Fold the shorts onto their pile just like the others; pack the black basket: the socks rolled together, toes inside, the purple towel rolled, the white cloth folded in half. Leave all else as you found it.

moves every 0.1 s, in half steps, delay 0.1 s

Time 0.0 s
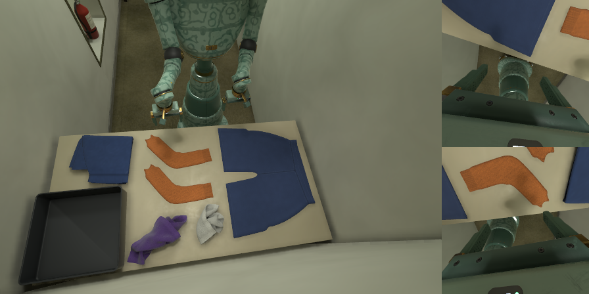C565 R460736389500600499402500478110e464699459 L542744419500600501402500478110e558703488

hold
R480488501
R449472498497502500500
R428464497
R423462498497504500500 L498498501
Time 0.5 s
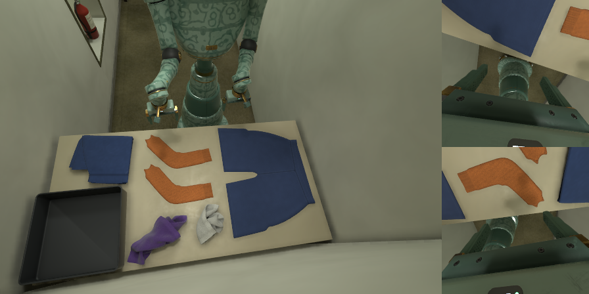C565 R453733388501600498402500479110e461700459 L542744419500600501402500478110e558703488

R422460497497504500500e470496483
R423458498497502500500e495488475
R425460497497502500500e513478469
R425460497496504501500e523470462
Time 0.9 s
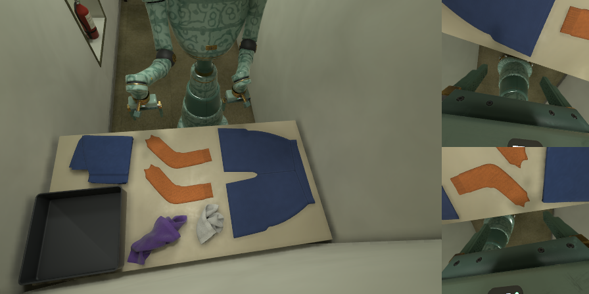C565 R436724388501600496402500481110e455699454 L542744419500600501402500478110e558703488

R423460498496504501500e524462454
R425462500e519456448
R423460498498504501500e511450444
R423460498498504501500e503446443
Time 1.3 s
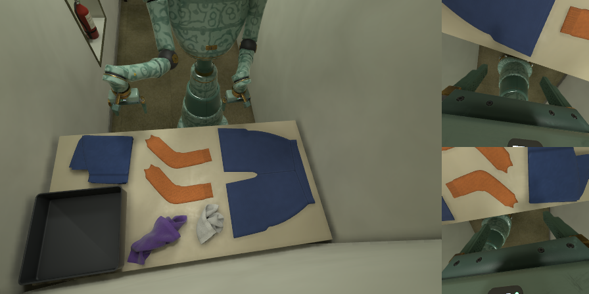C565 R420716387502600493401501484110e459691445 L542744419500600501402500478110e558703488

R423460498497504500500e494444445
R423460498e484440446
R423458498497502503500e478438448
R422458497497502503500e467440454
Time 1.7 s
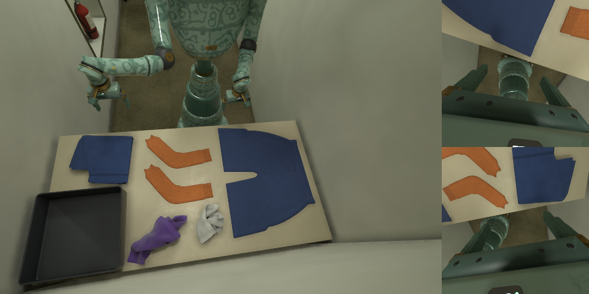C565 R403708386502600491401501486110e458679433 L542744419500600501402500478110e558703488

R423460498496504501500e454452466
R423460498496504501500
R445470499
R474486500
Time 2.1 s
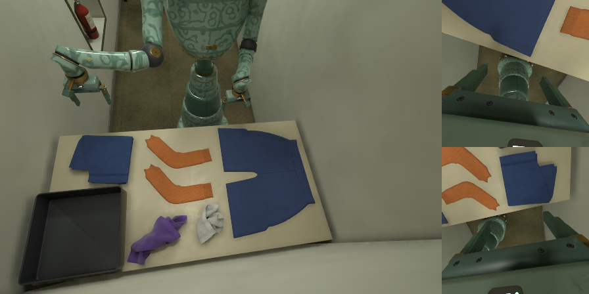C565 R387699386502599488401500488110e448668425 L542744419500600501402500478110e558703488

hold
hold
hold
hold
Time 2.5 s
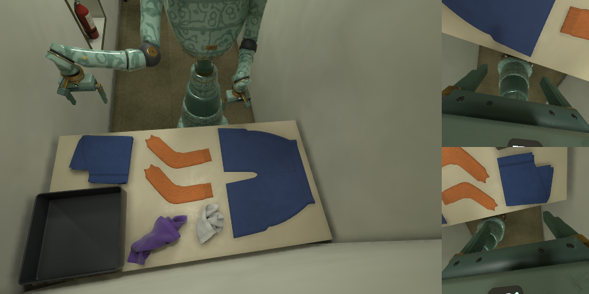C565 R385698386501599488401500488110e445667424 L542744419500600501402500478110e558703488

R534512490496496498496 L516500492500488500496
R567526481492490496492 L532502482500476500492
R582532477489486496500 L541504477500472500500
R582530477489486496495 L539502478500472500495
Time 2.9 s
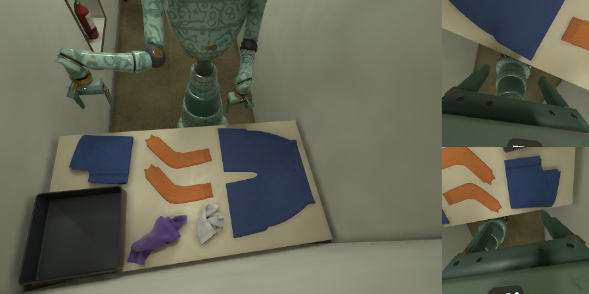C565 R394702383504599484401501484102e450669426 L546745416500600501405500467102e559703486

R580532478491488495500 L537502479500472500500
R577532478491488495496 L535502479498472501496
R577532478491486495500 L536502478497472500500
R579530479489486493496 L538502477499472498496
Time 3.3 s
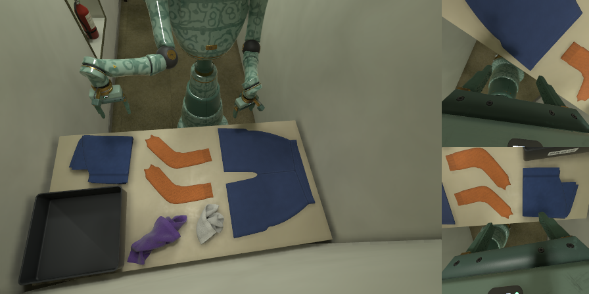C565 R412709378508597478403502474093e461676431 L555745412499600501415500448093e561701483

R580530478488486495500 L537502479500472500500
R577532478489488496496 L537502479500472500496
R577532478491488495500e531522531 L536502478500470500500
R579530479491486495496e512538539 L538502477499472498496
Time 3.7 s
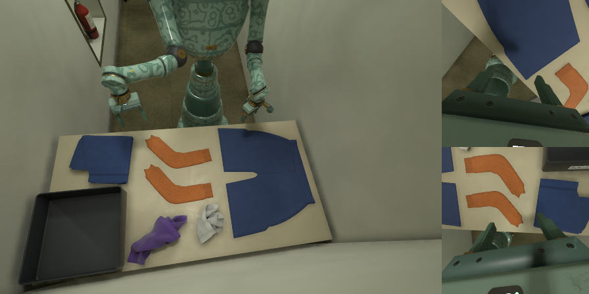C565 R429716373514595471407503464085e470679438 L563746407500600501428500431085e564698479

R579530479489486496500e500546544 L536502478499472498500
R580532478488486495496e494542544 L536500478498472501496
R579532479489486493500e492536538 L537500479498472501500
R579530479491486495495e490532532 L537502479500472500495
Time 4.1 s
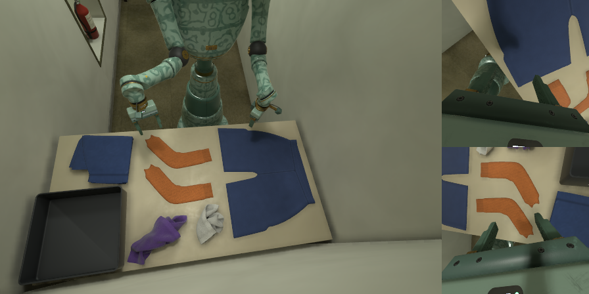C565 R446723368521592466411503455077e472688446 L571747402499600500444500417077e567695474

R579530479489488496500e492526528 L536502478499472498500
R577530478488488495496e496518524 L536502478499472498496
R579530479488486495500e492514519 L537502479500472500500
R579530479489486493496e490512513 L537502479500472500496
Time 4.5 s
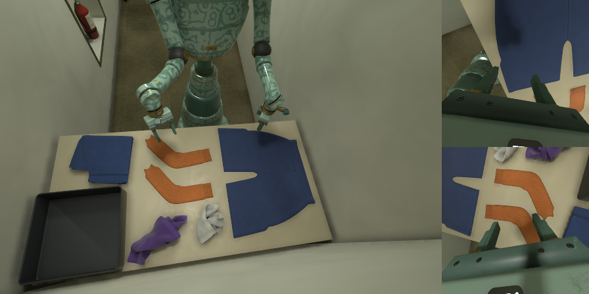C565 R464730363527588462416503446068e470693452 L579747397500600500463500407068e571691469

R577530478491486495500e491508508 L538502477499472498500
R577530478489486496496e498502501 L536502478497472500496
R577530478488488495500e504496499 L536500478498472501500
R573528481488488495500e511492494 L535502479500474500500
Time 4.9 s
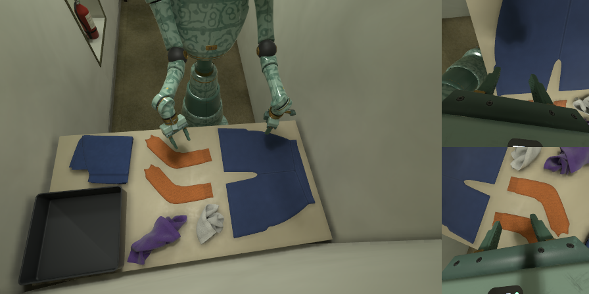C565 R483737358535584458422501437060e469694454 L588748392500600500486500401060e576683462

R545516489e509494495 L523500487500484500500
R515504496
R499498498
hold
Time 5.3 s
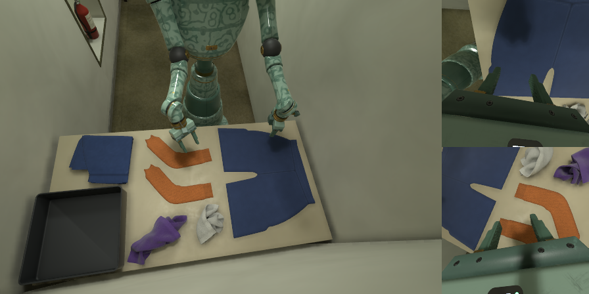C565 R489740357538582457425500434060e471693453 L591748390500600500494500400060e578679459

hold
hold
hold
Re500508500 Le500512503
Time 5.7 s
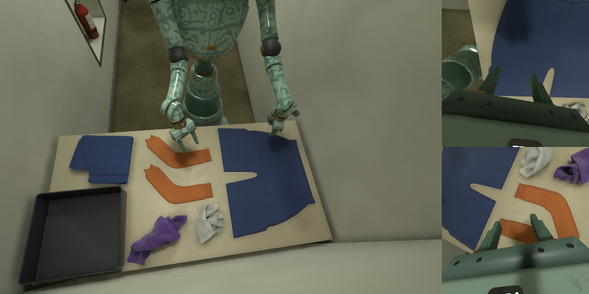C565 R489740357538582457425500434060e471693453 L591748390500600500493500400060e578679459

hold
R498500501e500512500 Le500516503
Re502506499
hold
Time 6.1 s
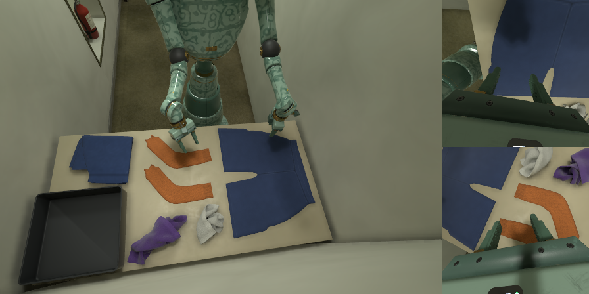C565 R489740357538582457425500434060e471695453 L591749390500600500493500400060e577682460

hold
hold
hold
hold
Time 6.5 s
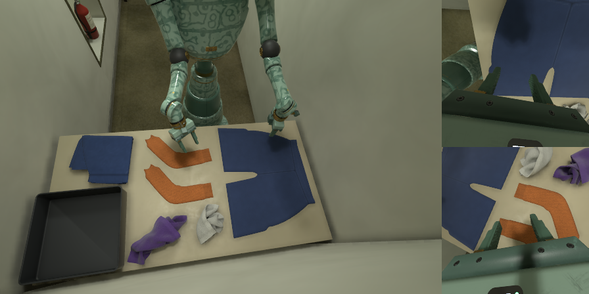C565 R489740357538582457425500434060e471695453 L591748390500600500493500400060e577682460

R497500497497498505500
R490502490491494515500
R482502481485490526500
R477500472478486536500
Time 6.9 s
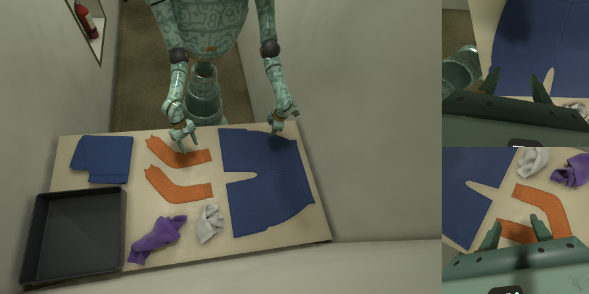C565 R487740354531583453428488432060e471695453 L591748390500600500493500400060e577682460

R472496463473480549500
R472488456466474559500
R474474449459468567500
R481458443456462575500e503498500
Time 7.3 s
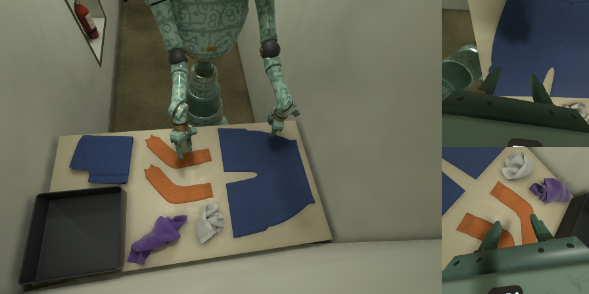C565 R482739346510579439450451428060e470695452 L591748390500600500493500400060e577682460

R499440439451456585500e504498499
R523422440444448593500e502498499
R552410447441438598500
R579404458440432604500e496500498
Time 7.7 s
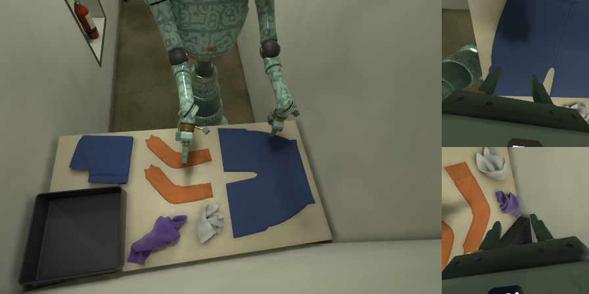C565 R483725333494550414519416450060e470695452 L591748390500600500493500400060e577682460

R590396467434426624500e492500494
R586392476430424651500e476498484
R581408488424426672500e461496475
R580440506417430682500e456494472
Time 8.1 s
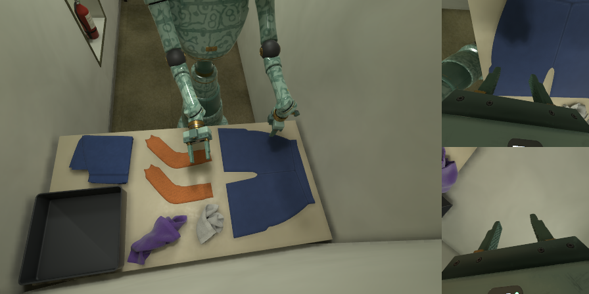C565 R502703327519507402595473516060e467694449 L591748390500600500493500400060e577682460

R576482523416432684500e453492471
R562524537417432682500e451490473
R536568543424432672500e453488474
R504594543431430661500e454486476
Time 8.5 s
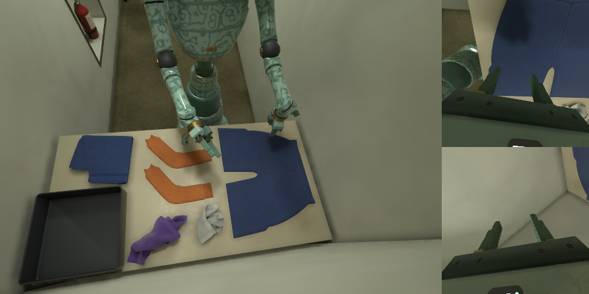C565 R516703332561507421525593528060e458692443 L591748390500600500493500400060e577682460

R470610543439428649500e455486477
R440612537449430636500e461486481
R419602531462434620500e465484482
R409588525472440604500e469486484
